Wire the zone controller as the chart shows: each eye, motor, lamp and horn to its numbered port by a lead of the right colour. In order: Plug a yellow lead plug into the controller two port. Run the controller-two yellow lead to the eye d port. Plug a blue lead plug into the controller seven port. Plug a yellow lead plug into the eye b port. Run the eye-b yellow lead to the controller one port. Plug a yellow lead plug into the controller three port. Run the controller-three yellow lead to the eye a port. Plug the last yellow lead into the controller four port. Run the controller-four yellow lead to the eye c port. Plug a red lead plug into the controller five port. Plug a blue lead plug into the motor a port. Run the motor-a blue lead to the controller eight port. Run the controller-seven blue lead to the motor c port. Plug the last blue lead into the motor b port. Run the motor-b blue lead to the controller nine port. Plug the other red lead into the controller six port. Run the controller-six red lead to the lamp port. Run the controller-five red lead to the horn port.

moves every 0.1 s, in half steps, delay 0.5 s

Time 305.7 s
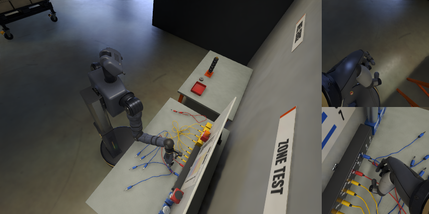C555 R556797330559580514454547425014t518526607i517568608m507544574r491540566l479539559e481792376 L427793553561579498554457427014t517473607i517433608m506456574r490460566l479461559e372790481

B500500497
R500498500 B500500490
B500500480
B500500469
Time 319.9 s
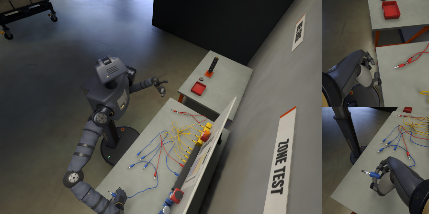C555 R450792269449586510549520585003t518533606i518558608m507545563r490543556l478542551e409718282 L537793486530579447466457417014t517473607i517433608m506456574r490460566l479461559e447790496

R483406489504560518500
R483406489507560516500
R484408490508560517500
R493418493510560516500
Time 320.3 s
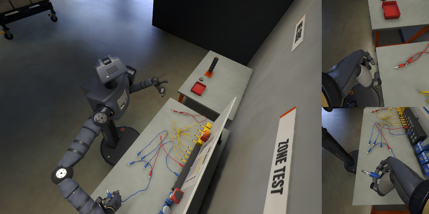C555 R447772267448579531578530555003t518533606i518558608m507545563r490543556l478542551e399709285 L537793486530579447466457417014t517473607i517433608m506456574r490460566l479461559e447790496

R503434497508560514500
R520462503506560514500
R538492510506560514500
R557522517504560513500
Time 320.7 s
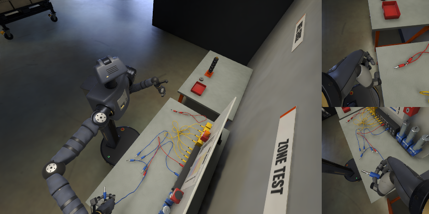C555 R444752265458572555590539518003t518533606i518558608m507545563r490543556l478542551e390704288 L537793486530579447466457417014t517473607i517433608m506456574r490460566l479461559e447790496

R572544521503562514500
R578554524503562514500
R579558525504562516500t501510495i503488492
R579558525506562514500
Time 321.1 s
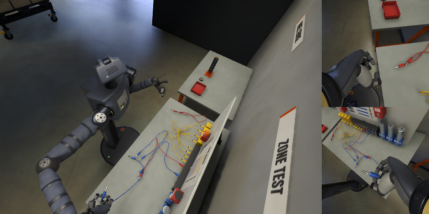C555 R447740266479565573585549481003t518533606i518558608m507545563r490543556l478542551e383700292 L537793486530579447466457417014t517473607i517433608m506456574r490460566l479461559e447790496

R581558527507562513500
R579562525507562513500
R579566525508560511500
R576574525508556508500t504511494i494490494
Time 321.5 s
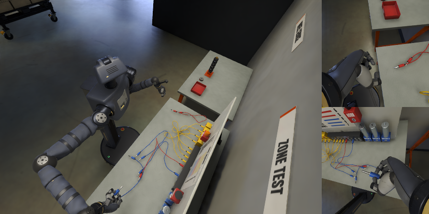C555 R463749270507562578563558448003t518533606i519558608m507545563r490543556l478542551e381697294 L537793486530579447466457416014t517473607i517433608m506456574r490460566l479461559e447790496

R574578523508552508500
R571584523508548508500t505510494
R569588524510546507500
R569590524510546507500
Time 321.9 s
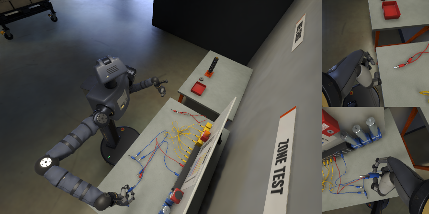C555 R481762276535560572529566431002t515534607i526556607m507545563r490543556l478542551e385696292 L537793486530579447466457416014t517473607i517433608m506456574r490460566l479461559e447790496

R569588521510548507500
R569586521510546504500
R569586518510544504500e572578496
R565580511508538503500e571572503
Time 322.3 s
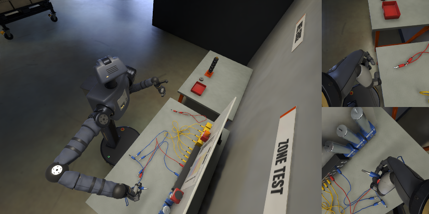C555 R497779280556558559499572430003t519534607i518558608m507545563r490543556l478542551e395702286 L537793486530579447466457416014t517473607i517433608m506456574r490460566l479461559e447790496

R562568500506530500500
R552560490504520501500
R548544480501510501500
R540530480
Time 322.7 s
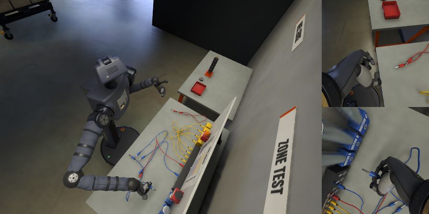C555 R513797284570556543475577441003t519534606i518558608m507545563r490543556l478542551e409720283 L537793486530579447466457417014t517473607i517433608m506456574r490460566l479461559e447790496

R528520483500502500500
R517510489
R510502493
Rt500510495
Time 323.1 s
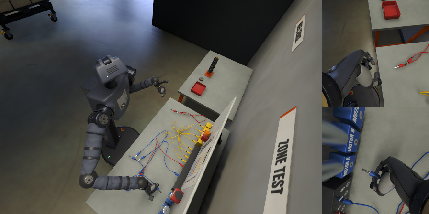C555 R526812283577556532464579450003t519534606i518558608m507545563r490543556l478542551e423734284 L537793486530579447466457417014t517473607i517433608m506456574r490460566l479461559e446790496

hold
hold
R500498494500494500500
R503498492501486501500
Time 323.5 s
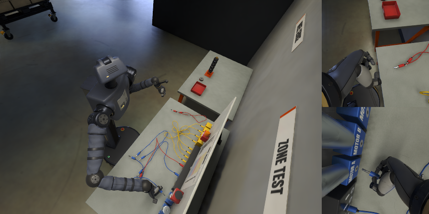C555 R531815280577555531463579451003t519534606i518558608m507545563r490543556l478542551e429739286 L537793486530579447466457417014t517473607i517433608m506456574r490460566l479461559e446790496

R506496489501478501500
R506496486501474501500
R507496484501480501500
R510498490501488501500
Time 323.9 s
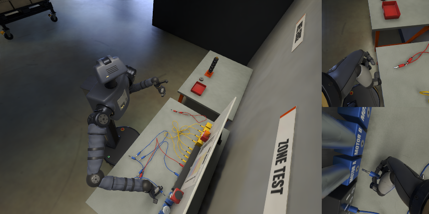C555 R532815280577556532463579450003t519534606i518558608m507545563r490543556l478542551e430740286 L537793486530579447466457417014t517473607i517433608m506456574r490460566l479461559e446790496

R510498493
R508498494
hold
hold
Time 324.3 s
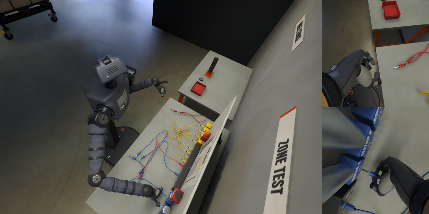C555 R532815277570556544471579446003t519533606i518558608m507545563r490543556l478542551e432740286 L537793486530579447466457417014t517473607i517433608m506456574r490460566l479461559e446790496

R500500500
hold
R500500500499502499500t500512494i503486491
R500500500497506497500t501516492i504483489
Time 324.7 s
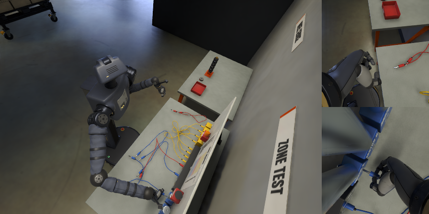C555 R534814276569556546472579445003t519533606i518558608m507545563r490543556l478542551e434741287 L537793486530579447466457417014t517473607i517433608m506456574r490460566l479461559e446790496

R500500500496512493500t501517491i504483488
R504498499494514492500
R507496496494514492500
R511496492496510493500
R517496489i504482488
R521496487
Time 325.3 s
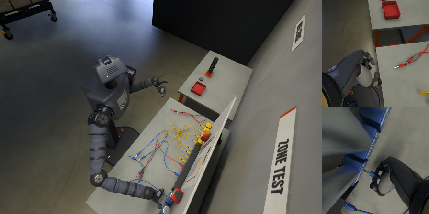C555 R534815276570556545472579445003t519534606i518558608m507545563r490543556l478542551e434741287 L537793486530579447466457417014t517473607i517433608m506456574r490460566l479461559e446790496

R523494489
R524494490
R528492486
R528492486
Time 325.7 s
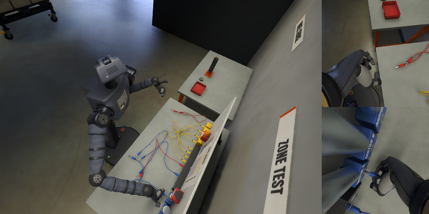C555 R536814275577553536471579445002t519534606i518558608m507545563r490543556l478542551e433741287 L537793486530579447466457417014t517473607i517433608m506456574r490460566l479461559e446790496

R527494487
hold
hold
hold
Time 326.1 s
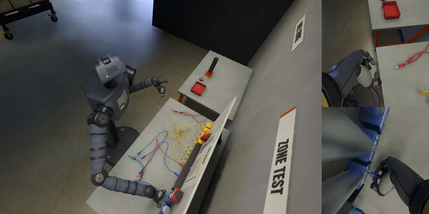C555 R538815273577554536470578445002t517534606i518558608m507545563r490543556l478542551e436742288 L536793486530579447466457417014t517473607i517433608m506456574r490460566l479461559e446790496

hold
R504496499
R494498503
R494498503
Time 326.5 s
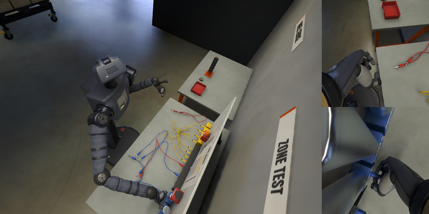C555 R541814272577554535470578445002t516534606i518558608m507545563r490543556l478542551e438743289 L536793486530579447466457417014t517473607i517433608m506456574r490460566l479461559e446790496

R494498503
hold
R496498501
Rt501513493i503486491
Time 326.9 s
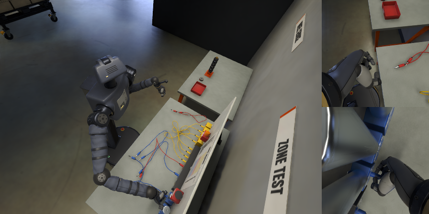C555 R541814272577553535471579445002t517534606i518558608m507545563r490543556l478542551e438743288 L536793486530579447466457417014t517473607i517433608m506456574r490460566l479461559e446790496

Rt500505498i501495498
Rt500499500i500501500
Rt500498500i500502500
R497500500t500496501i499503500
Rt500495500i500503499
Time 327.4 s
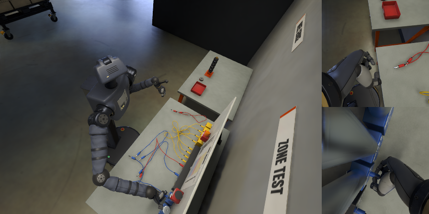C555 R540814272577553536471579445002t518534606i518558608m507545563r490543556l478542551e437743288 L537793486530579447466457416014t517473607i517433608m506456574r490460566l479461559e446790496

Rt499493501i499507499m500499505r500498504l500499502
R501500501t499497499m500499506r500499504l501498505
R503500503m500500506r500498507l500499504
Rm499500506
Rm499500505r500500503l500500502
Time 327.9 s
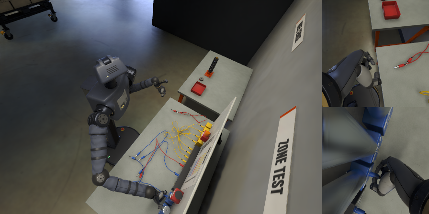C555 R540814272577553535471579445006t518531607i518561609m507545563r490543556l478542551e436743288 L537793486530579447466457417014t517473607i517433608m506456574r490460566l479461559e446790496

Rm500500504r500500502
Rm500500502r500500502
R501500499r500500502l500500502
R500498497r500500502
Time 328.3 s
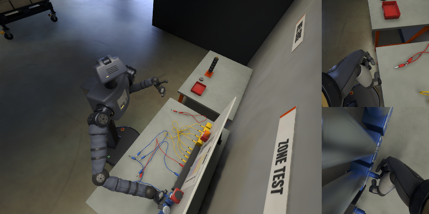C555 R540814272577553535471579445014t517526606i517568608m507544568r490541560l478540555e436743288 L537793486530579447466457417014t517473607i517433608m506456574r490460566l479461559e446790496

R492494494l501500501
R483488492l501500501e484482490
R472482489500498500500
R463474489499496501500l500499501
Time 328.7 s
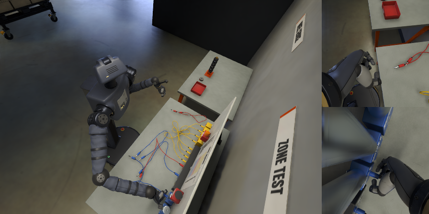C555 R540814272577553535471579445014t517526606i517568608m506544574r490540565l478540557e436743288 L537793486530579447466457417014t517473607i517433608m506456574r490460566l479461559e446790496

R458470494497486503500
R456470504496476504500
R458470517492462506500
R463470528489452506500
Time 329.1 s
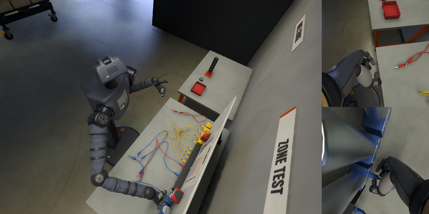C555 R538813271577553536472579445014t517526606i517568608m506544574r490541566l479540559e435741287 L537793486530579447466457417014t517473607i517433608m506456574r490460566l479461559e446790496

R467470535486444506500
R469472540483440503500
R467472541483440500500
R466474542483440500500
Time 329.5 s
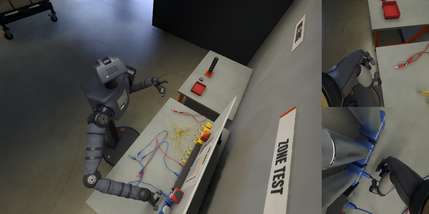C555 R528807271571556543477576440014t517526606i517568608m506544574r490540566l478539560e427735284 L537793486530579447466457417014t517473607i517433608m506456574r490460566l479461559e447790496

R467478541484438499500
R469484542484438499500
R468490541484440496500
R470494541484440493500
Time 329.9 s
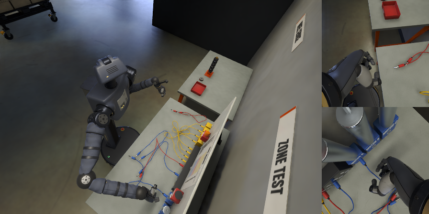C555 R520801279547564561503568427014t517526606i517568608m506544574r490540566l478539560e421730283 L537793486530579447466457417014t517473607i517433608m506456574r490460566l479461559e447790496

R470498541486440492500
R469498542487440490500
R469498542489440489500
R469500542490440487500
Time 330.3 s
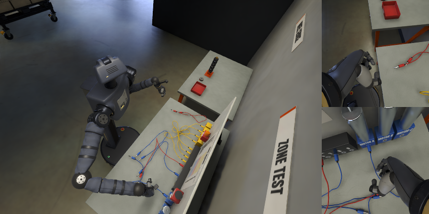C555 R512797289518572567537559428014t517526606i517568608m506544574r490540566l478539560e417726282 L537793486530579447466457417014t517473607i517433608m506456574r490460566l479461559e447790496

R469500542492440486500
R469500542493438484500
R469500542496438484500
R469500542497440483500
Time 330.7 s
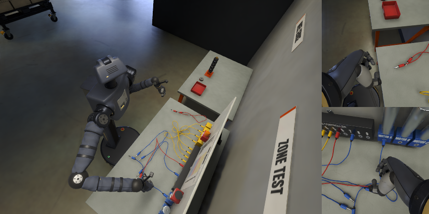C555 R505797297494578562569548446014t517526606i517568608m506544574r490540566l478539560e414724282 L537793486530579447466457417014t517473607i517433608m506456574r490460566l479461559e447790496

R469504542497440483500
R469508542500440483500
R470516544501440484500
R470524544504440484500
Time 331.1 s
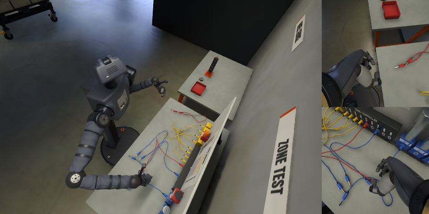C555 R498797306477583550591537480014t517526606i517568608m506544574r490540566l478539560e411722282 L537793486530579447466457417014t517473607i517433608m506456574r490460566l479461559e447790496

R470532544507438484500
R469538542507438484500e521526501
R469538542508440486500
R470536541510442487500
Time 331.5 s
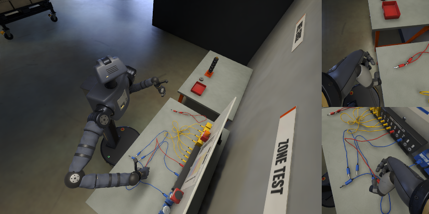C555 R491798315468587537594525521014t517526606i517568608m506544574r490540566l478539560e410721283 L537793486530579447466457417014t517473607i517433608m506456574r490460566l479461559e447790496

R470538541511444489500
R475538537510448490500
R480534528507460493500
R486528520504474496500
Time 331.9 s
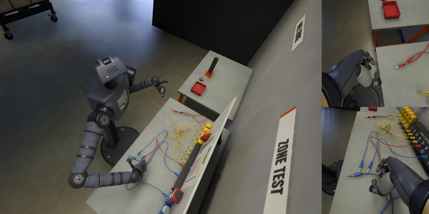C555 R484805324464590525578513561014t517526606i517568608m506544574r490540566l478539560e413726283 L537793486530579447466457417014t517473607i517433608m506456574r490460566l479461559e447790496

R492520511504486499500
R496514504
R500506500500498500500
R500502500
